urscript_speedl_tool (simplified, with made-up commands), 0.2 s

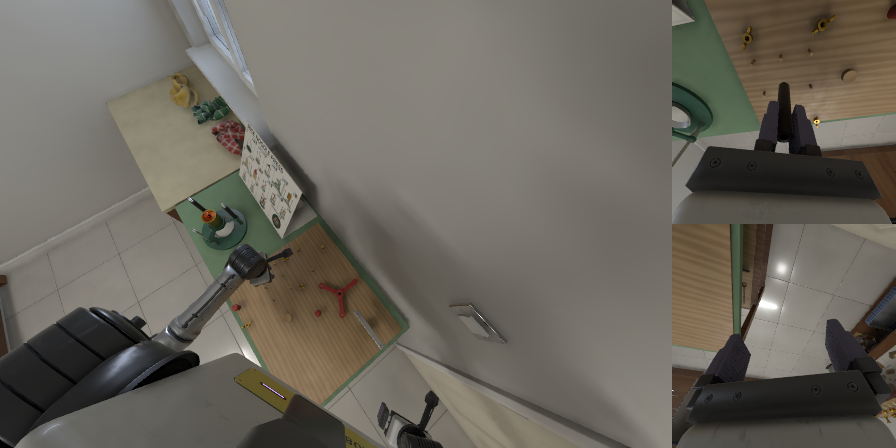R 172 758 -269, 0 100 0, 89 0 -46, 94. L -240 775 133, 0 100 -1, 29 0 -96, 16. Base. Head 27 68. Camera 960, 0 93 38, 100 0 0

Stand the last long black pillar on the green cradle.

right: speedl(in_tool([0.000, 0.000, 0.000, 0.00, 0.00, 0.00]), a=5)
right: rq_move(0)
left: speedl(in_tool([-0.155, -0.152, -0.087, 0.00, 0.00, 0.00]), a=5)
left: rq_move(230)
set_base([0.000, 0.000, 0.00])
set_head([0.00, 0.00])
